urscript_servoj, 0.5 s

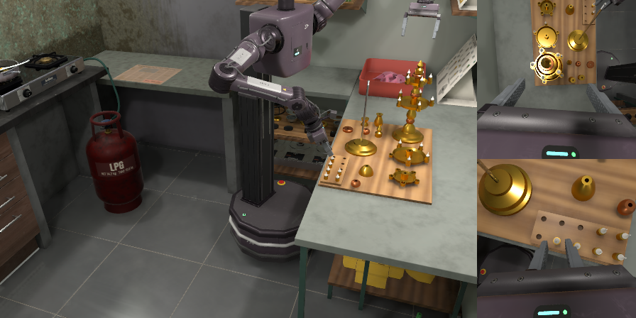R joints 33 82 -60 123 -39 -17 -100, 427 -250 855, 40 29 -87, 58 -81 0, 30. L joints 143 28 -136 71 -73 62 -130, 570 205 1236, 6 -35 -93, -99 -17 0, 110. Torso joints 736. Base. Camera 1108 -1688 1763, -54 67 -51, 79 61 -4
servoj([0.5795, 1.4314, -1.0490, 2.1534, -0.6862, -0.3043, -1.7494]) # right
rq_move(186) # right
servoj([2.4951, 0.4871, -2.3660, 1.2354, -1.2662, 1.0858, -2.2620]) # left
rq_move(0) # left
set_torso([0.736])
set_base([0.000, 0.000, 0.0000])

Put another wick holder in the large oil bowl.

servoj([0.5549, 1.3806, -1.0701, 2.0990, -0.6495, -0.3249, -1.7964]) # right
servoj([2.4954, 0.4877, -2.3654, 1.2363, -1.2663, 1.0851, -2.2615]) # left
set_base([0.000, 0.000, -0.0001])
